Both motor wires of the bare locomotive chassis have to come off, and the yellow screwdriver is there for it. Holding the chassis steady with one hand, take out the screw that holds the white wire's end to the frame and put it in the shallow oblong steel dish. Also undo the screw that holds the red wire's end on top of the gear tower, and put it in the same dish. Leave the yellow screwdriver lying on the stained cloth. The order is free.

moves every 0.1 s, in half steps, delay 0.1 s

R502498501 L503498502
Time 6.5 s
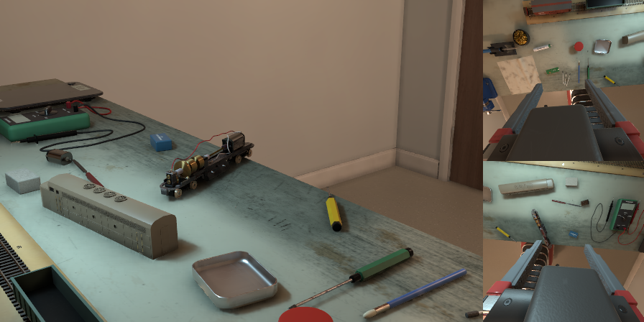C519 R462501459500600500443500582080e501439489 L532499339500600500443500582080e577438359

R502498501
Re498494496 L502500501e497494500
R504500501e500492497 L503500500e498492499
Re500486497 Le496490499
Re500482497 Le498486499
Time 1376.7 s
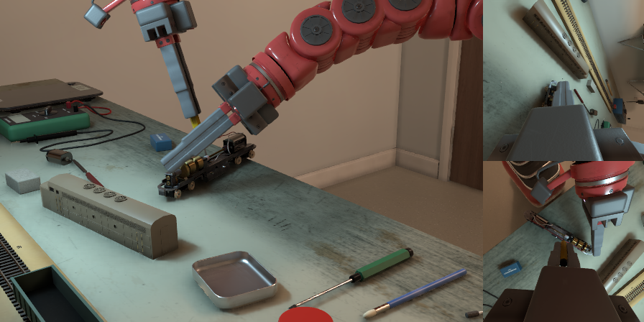C519 R483554447528595486487490401010e501470483 L475565425422557473439422512000e578519444

R503500500
hold
R503498500500500500500
R501498498
R500496500
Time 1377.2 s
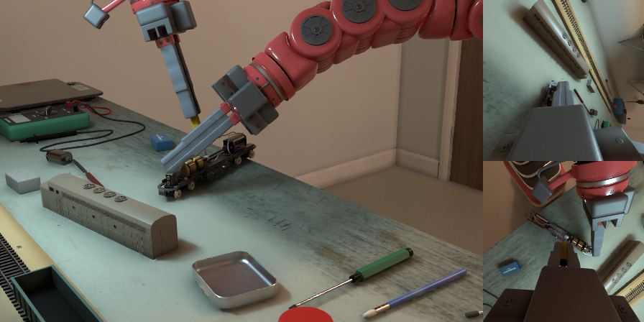C519 R483554447528595487488490401010e501470483 L475565425422557473439422512000e578519444

R497492500
R496490502
hold
hold
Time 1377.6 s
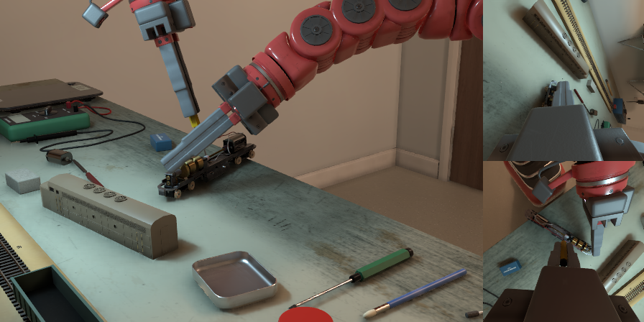C519 R482554447528595487488490401010e501470483 L475565425422557473439422512000e578519444

hold
hold
R501498498504514498500
R500498500508530493500
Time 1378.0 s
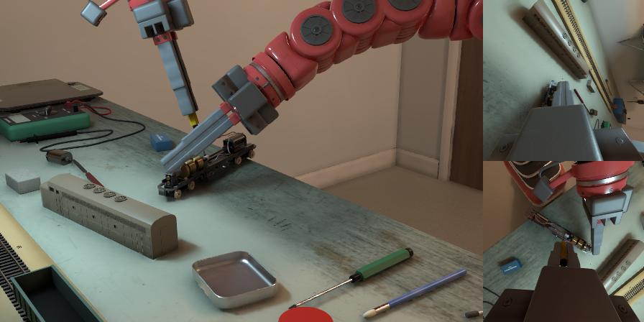C519 R482553447528595486488490401010e501470483 L475565425422557473439422512000e578519444

R500498500510542490500
R502498501510542490500
R503498502508532493500
hold
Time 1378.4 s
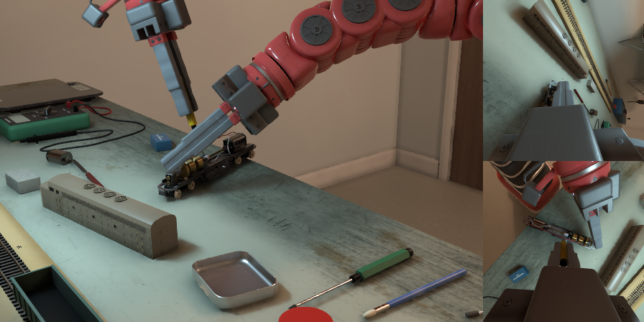C519 R482554447530594485465496406010e500471484 L475565425422557473439422512000e578519444

hold
hold
hold
R503500500
R503502500
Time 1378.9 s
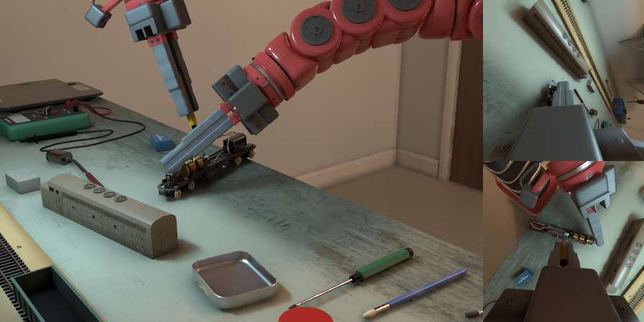C519 R482554448530594485462497408010e500471484 L475565425422557473439422512000e578519444

R503504500
R501506498
R500504500
R499502502
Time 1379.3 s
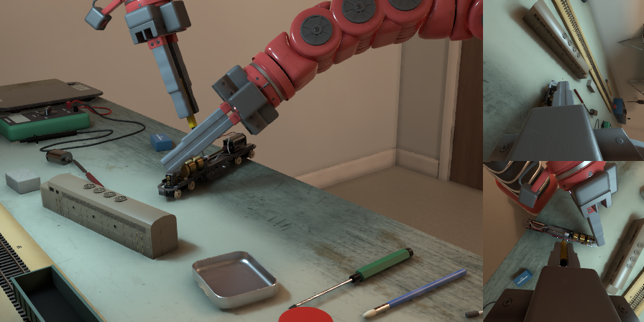C519 R481555448530594485462497408010e500472484 L475565425422557473439422512000e578519444

R498498503
R498498503
R496498505
R496498505
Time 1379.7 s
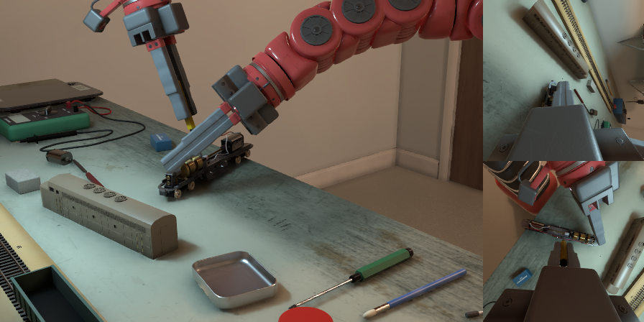C519 R481555448530594485462497408010e500472484 L475565425422557473439422512000e578519444

R495498503
R495496503
hold
hold
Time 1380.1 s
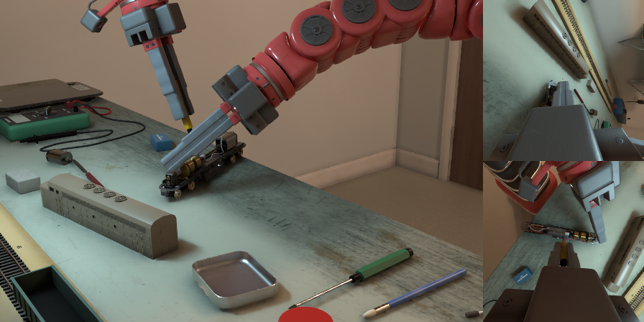C519 R480555449530594485462497408010e499473484 L475565425422557473439422512000e578519444

R504496498
R507496498
R508492499
R507490501
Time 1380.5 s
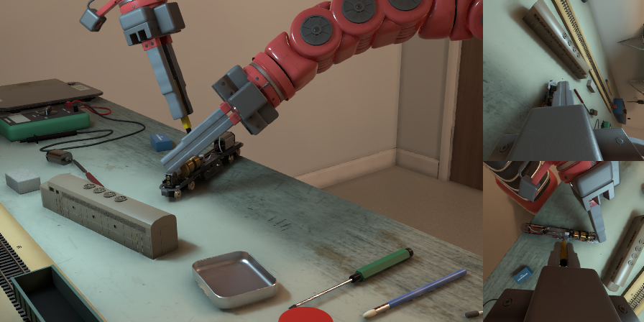C519 R480555449530594485462497408010e499472484 L475565425422557473439422512000e578519444

R506490502
hold
hold
R504496498
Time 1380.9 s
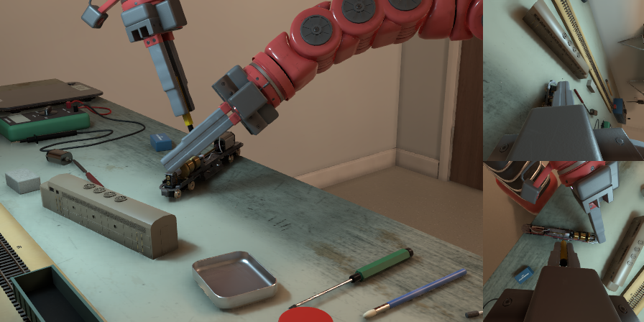C519 R480554449530594485462497408010e499472484 L475565425422557473439422512000e578519444

hold
hold
hold
R501498498513540493500
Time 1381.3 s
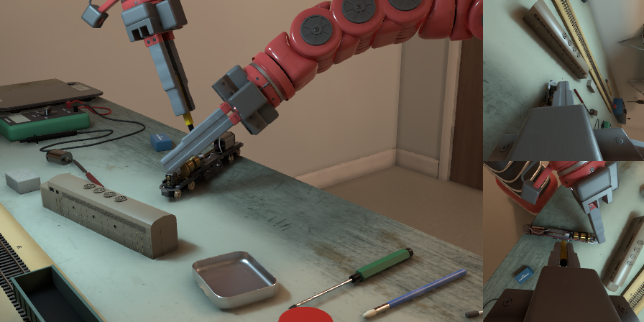C519 R480554449530594485462497408010e499472484 L475565425422557473439422512000e578519444

R503498500525580487500
R503498500536614483500
R501498498540624481500
R501496498542628479500e507524488
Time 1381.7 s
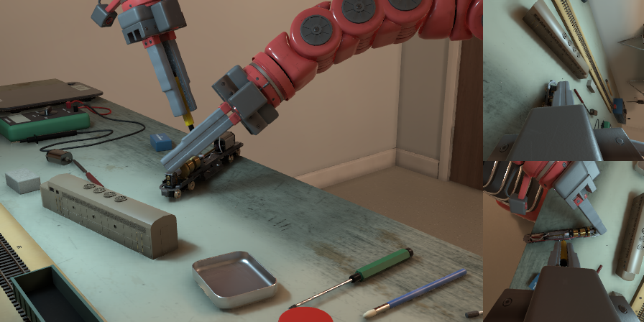C519 R480554449530594485427512432010e500473484 L475565425422557473439422512000e578519444

R502496497540628481500e507526488
R503500500539624480500e500508497
R504500501538616481500
R502496501536612483500
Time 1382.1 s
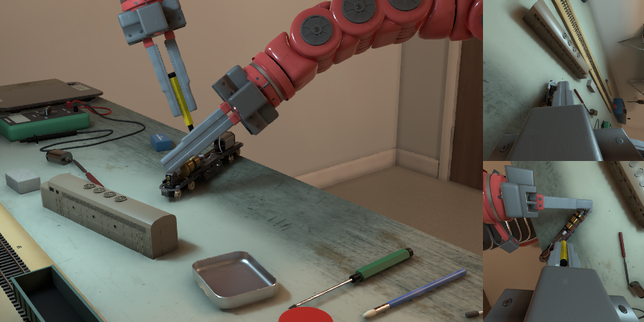C519 R480554448530594485405529491010e501475483 L475565425422557473439422512000e578519444

R503496500535610482500e501508496
R501496498536610483500e494494498
R502498501536616483500
R502498501538620481500e498504499
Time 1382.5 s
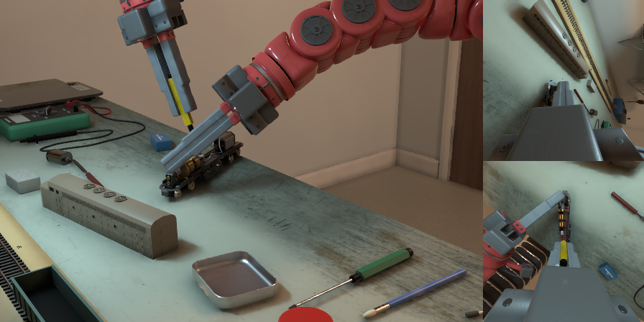C519 R480554448530594485423533554010e501476483 L475565425422557473439422512000e578519444

R503498500538620481500e497492500
R503498500536612483500
R503498500527584488500e494490501
hold
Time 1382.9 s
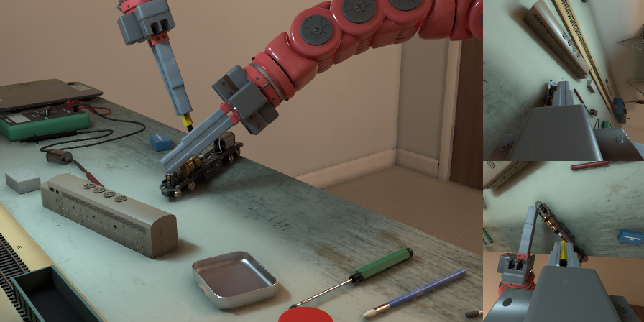C519 R480554449530594485477522595010e500475483 L475565425422557473439422512000e578519444

R504498501505520497500
R504498501
R503498500501502498500
hold
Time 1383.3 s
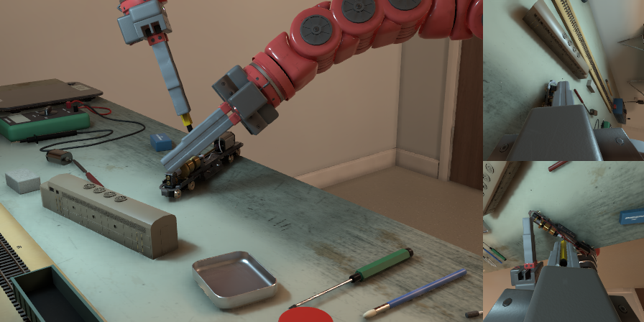C519 R480554449530594485498517599010e500474483 L475565425422557473439422512000e578519444

hold
hold
R506496499500500503500e498490503
R504496501e495480506
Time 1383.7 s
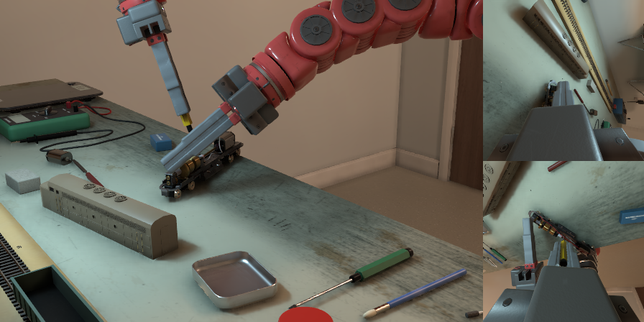C519 R480554449530594485498516599010e500474483 L475565425422557473439422512000e578519444

R503496502500500503500e492476507
R502496501502500504500e493476502
R503494500502500504500e496480499
R504496501502500504500
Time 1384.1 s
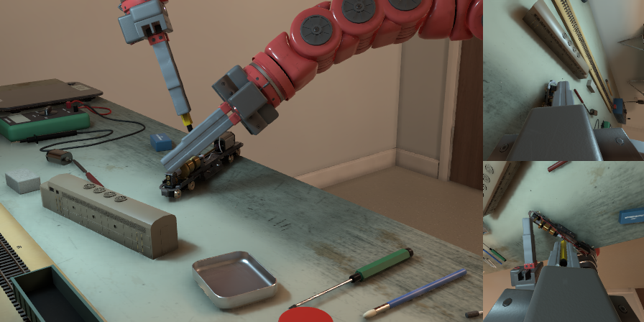C519 R480554449528595486498515599010e499470484 L475565425422557473439422512000e578520444

hold
hold
hold
hold
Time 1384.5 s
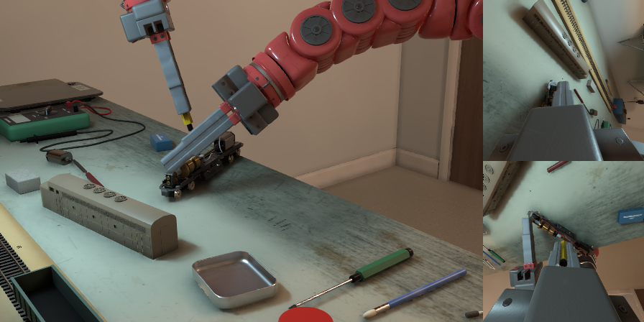C519 R480554449527595486498515599010e500469484 L475565425422557473439422512000e578519444

R506496499499496502500
R506498499497492500500
R507498498496488502500
R507500498496486502500
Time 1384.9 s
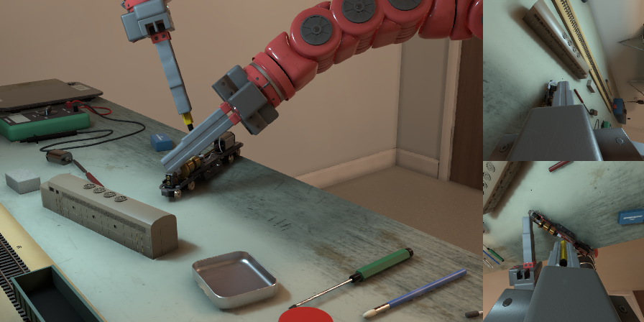C519 R480553449527595486495516599010e500468484 L475565425422557473439422512000e578519444

R504500498496486502500
R506500499496488502500
R504500501496490502500
R504498498499492502500
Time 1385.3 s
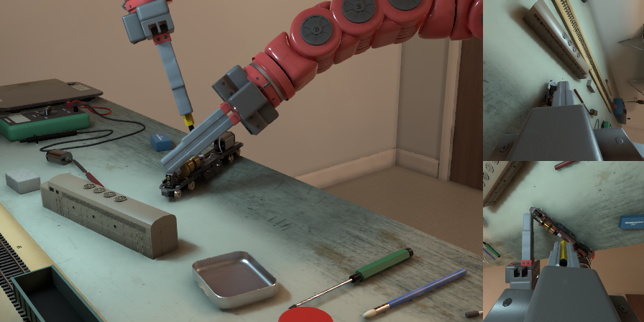C519 R481554449527595486488518598010e500469484 L475565425422557473439422512000e578519444

hold
hold
R503498500500498500500
hold
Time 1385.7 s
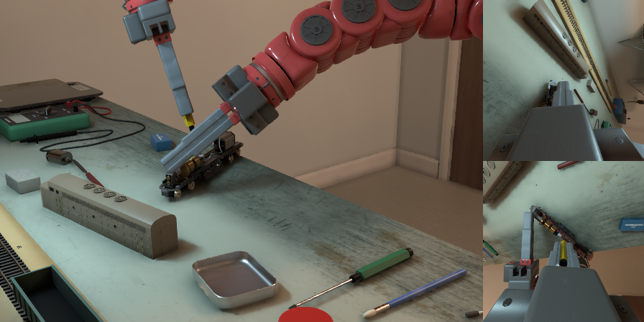C519 R481554449527595486485518597010e500469484 L475565425422557473439422512000e578519444

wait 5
R502498497
hold
hold
hold
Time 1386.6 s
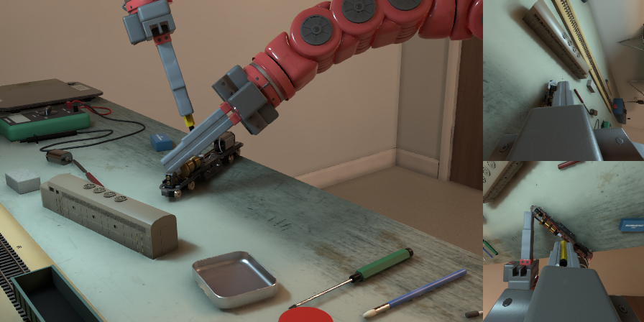C519 R481554448527595486484519597010e500469484 L475565425422557473439422512000e578519444

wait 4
R504498501
hold
hold
hold
R503496500
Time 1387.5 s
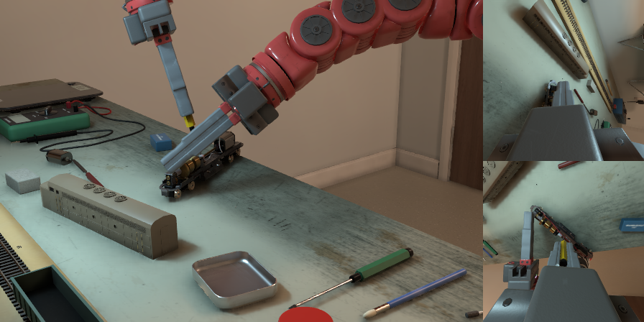C519 R481554448527595486484519597010e500469484 L475565425422557473439422512000e578519444

hold
hold
R503498500
hold
hold
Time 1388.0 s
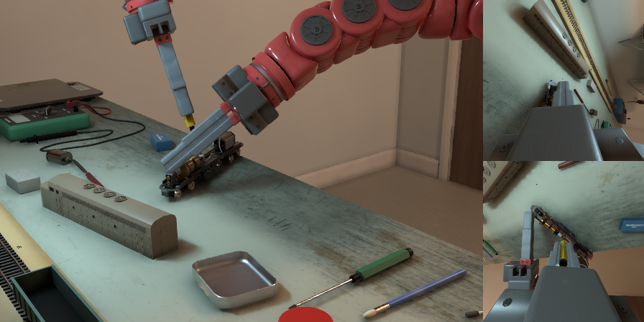C519 R481554448527595486484519597010e500469484 L475565425422557473439422512000e578519444

hold
hold
hold
hold
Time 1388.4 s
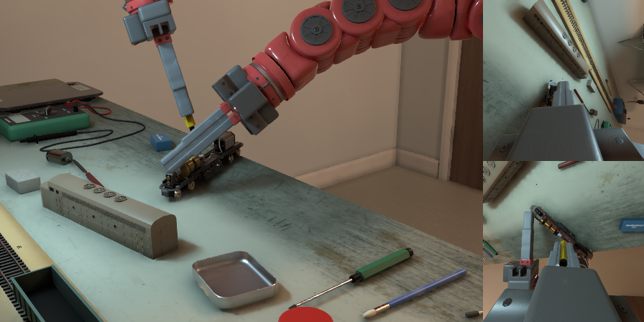C519 R481554448527595486484518597010e500469484 L475565425422557473439422512000e578519444

hold
hold
R504498498
hold
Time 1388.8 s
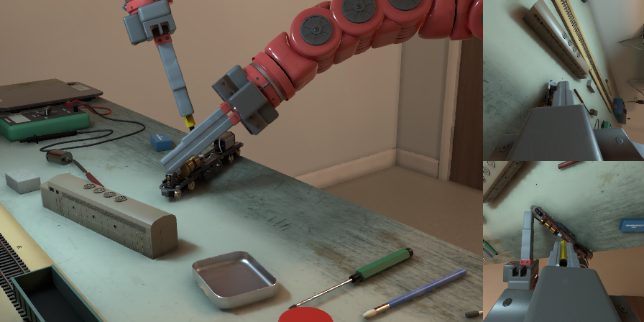C519 R481554448527595486484519597010e500469484 L475565425422557473439422512000e578519444

hold
hold
hold
hold
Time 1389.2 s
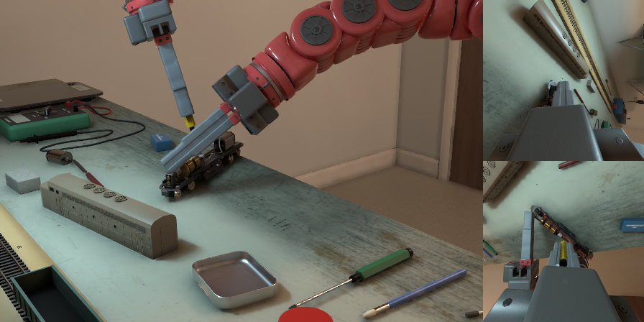C519 R481554448527595486484518597010e500469484 L475565425422557473439422512000e578519444

hold
R503498500
hold
hold
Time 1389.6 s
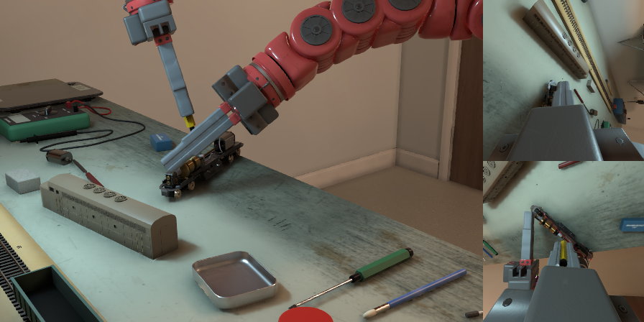C519 R481554448527595486484519597010e500469484 L475565425422557473439422512000e578519444

hold
hold
R503500500496490502500
R504500498495480503500
R503500500495480503500
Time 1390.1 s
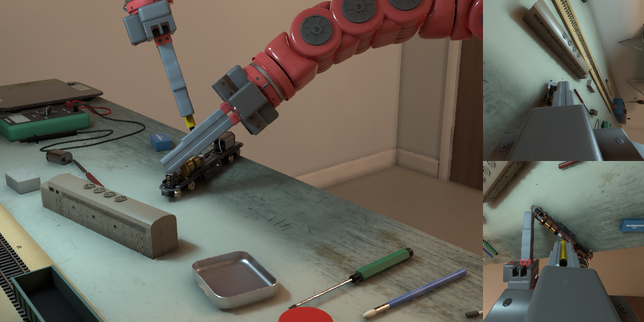C519 R481554448527595486483519597010e500469484 L475565425422557473439422512000e578519444

hold
hold
hold
hold
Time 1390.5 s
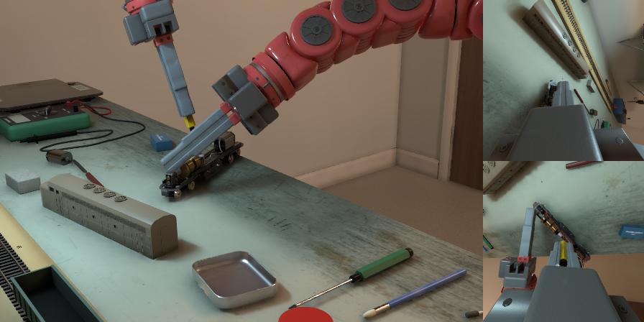C519 R481554448527595486475521594010e500469484 L475565425422557473439422512000e578519444

hold
hold
hold
hold
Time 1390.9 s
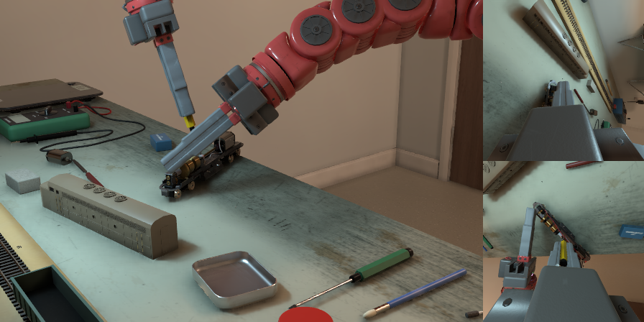C519 R481554448527595486475521594010e500469484 L475565425422557473439422512000e578519444

hold
R503500500496488502500
R506498499493480505500
R506498499493480505500
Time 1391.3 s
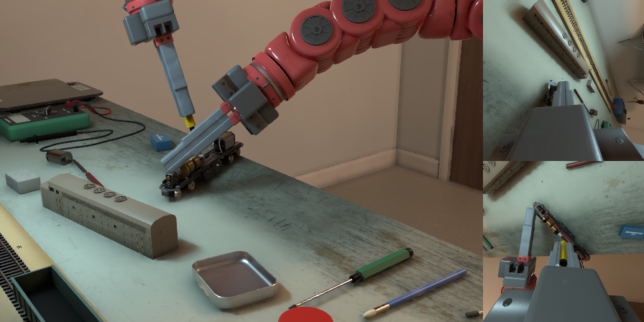C519 R481554448527595486474521594010e500469484 L475565425422557473439422512000e578519444

hold
hold
R503500500
hold
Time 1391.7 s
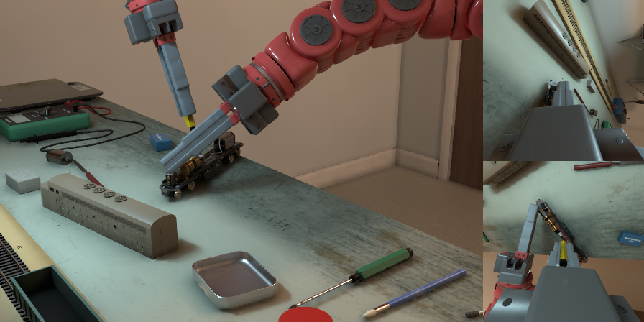C519 R481554448526595486465523591010e501469485 L475565425422557473439422512000e578519444

hold
hold
hold
R503500500497488500500
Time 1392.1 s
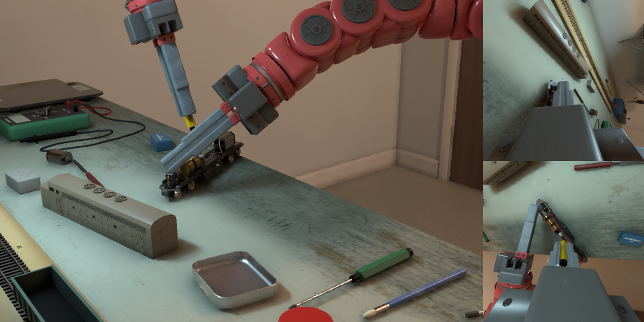C519 R481554448527595486465523591010e500469484 L475565425422557473439422512000e578519444

R503500500493480502500
R503500500495480503500
hold
hold
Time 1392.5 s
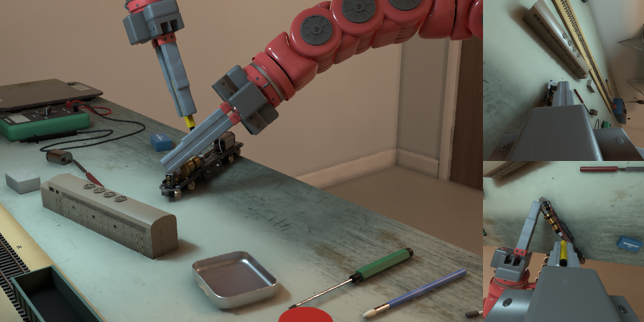C519 R481554448527595485457525587010e500470485 L475565425422557473439422512000e578519444

hold
hold
R503500500497490500500
R503500500493480502500
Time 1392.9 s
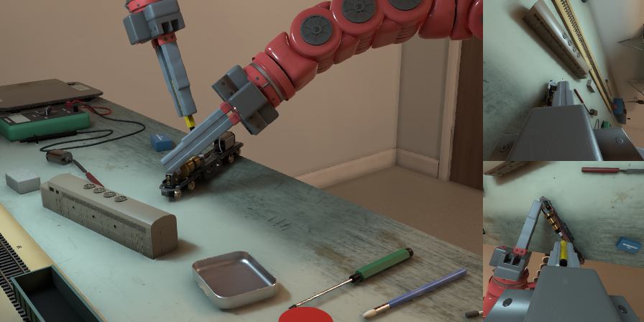C519 R481554448527595486456525586010e500469484 L475565425422557473439422512000e578519444

R503500500495480503500
hold
hold
hold
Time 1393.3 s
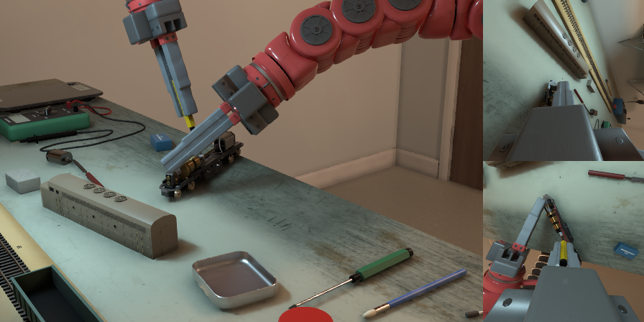C519 R481554448527595486447527581010e500470484 L475565425422557473439422512000e578519444

hold
R503500500496488502500
R503500500493476502500
R503500500493476502500
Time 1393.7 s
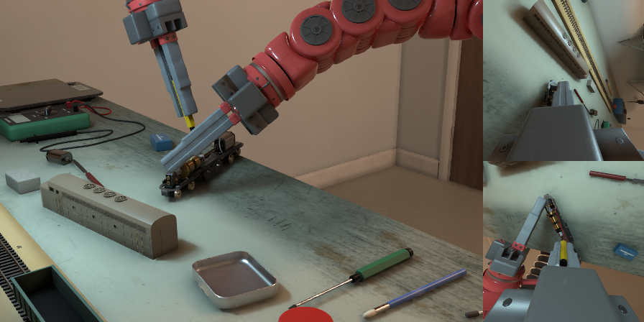C519 R481554448527595485445528579010e500470484 L475565425422557473439422512000e578519444

hold
R503500500499494502500
hold
hold
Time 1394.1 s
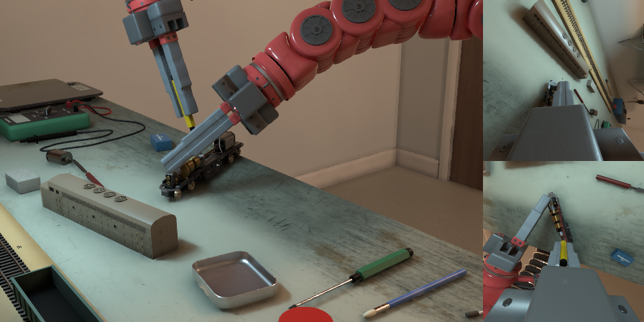C519 R481554448527595485438529573010e500470484 L475565425422557473439422512000e578519444

hold
R503500500496488502500
R504498498493476505500
R504500498493476505500
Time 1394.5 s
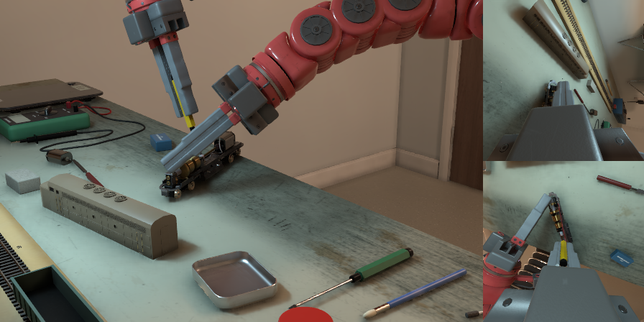C519 R481554448527595485436530571010e500470485 L475565425422557473439422512000e578519444

hold
R503500500
hold
hold
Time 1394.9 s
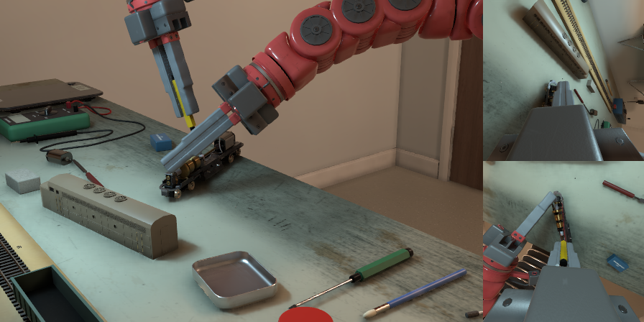C519 R481554448527595485429530564010e501470485 L475565425422557473439422512000e578519444

hold
R504500501496488502500
R503500500493476502500
R503500500493476502500
hold
